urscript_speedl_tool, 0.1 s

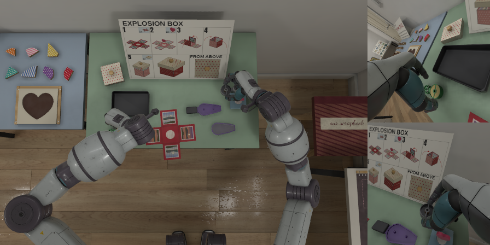R 178 1218 281, -46 89 -4, -9 0 100, 23, tips 21 28 153, 23 85 155, 9 56 79. L -267 1260 131, -14 97 -22, 83 0 -55, 43, tips 21 -14 153, 22 -102 154, 8 -54 93. Base. Camera 1317, 0 99 12, 100 0 0

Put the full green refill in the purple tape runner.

speedl(in_tool([0.000, 0.000, 0.000, 0.00, 0.00, 0.00]), a=5) # right
rq_move(239) # right
set_thumb([0.000, 0.000, 0.000]) # right
set_index([0.000, 0.000, 0.000]) # right
set_middle([0.000, 0.000, 0.000]) # right
speedl(in_tool([0.007, -0.005, 0.082, 0.00, 0.00, 0.00]), a=5) # left
rq_move(167) # left
set_thumb([0.000, -0.033, 0.000]) # left
set_index([0.000, 0.024, 0.000]) # left
set_middle([0.000, 0.000, 0.000]) # left
set_base([0.000, 0.000, 0.00])
